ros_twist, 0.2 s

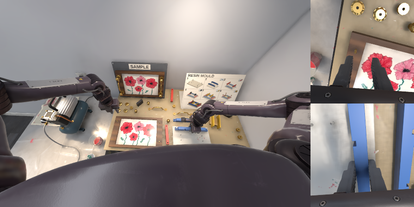R 324 -296 48, 0 0 -100, 99 -17 0, 19. L 482 230 144, 0 0 -100, 0 -100 0, 30. Base. Camera 124 -9 790, 51 -7 -86, -13 -99 0

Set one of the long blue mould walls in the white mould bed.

right_twist: {linear: {x: -0.004, y: -0.001, z: -0.043}, angular: {x: 0.00, y: 0.00, z: 0.00}}
right_gripper: {position: 0.000}
left_twist: {linear: {x: 0.000, y: 0.000, z: 0.000}, angular: {x: 0.00, y: 0.00, z: 0.00}}
left_gripper: {position: 0.030}
cmd_vel: {linear: {x: 0.000, y: 0.000}, angular: {z: 0.00}}
